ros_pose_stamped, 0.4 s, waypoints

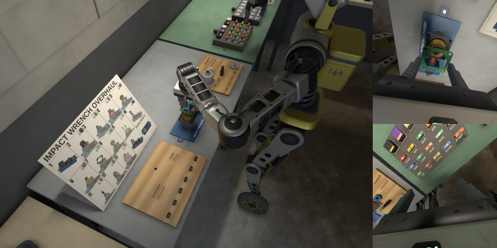R 329 -431 189, 0 0 -100, -50 -87 0, 110. L 411 269 130, 1 -17 -98, 100 1 1, 66. Base. Camera 131 927 911, 25 -56 -79, -91 -41 0
right_pose: {position: {x: 0.3293, y: -0.4308, z: 0.1892}, orientation: {x: -0.966, y: 0.259, z: -0.001, w: 0.002}}
right_gripper: {position: 0.1100}
left_pose: {position: {x: 0.4115, y: 0.2691, z: 0.1295}, orientation: {x: 0.701, y: 0.708, z: -0.059, w: 0.065}}
left_gripper: {position: 0.0660}
base: {forward: 0.0000, left: 0.0000, turn_left: 0.000}

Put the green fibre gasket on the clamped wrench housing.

right_pose: {position: {x: 0.3294, y: -0.4309, z: 0.1893}, orientation: {x: -0.966, y: 0.259, z: -0.001, w: 0.001}}
left_pose: {position: {x: 0.4110, y: 0.2849, z: 0.1182}, orientation: {x: 0.703, y: 0.706, z: -0.061, w: 0.061}}
left_gripper: {position: 0.0584}
base: {forward: -0.0002, left: 0.0000, turn_left: 0.000}
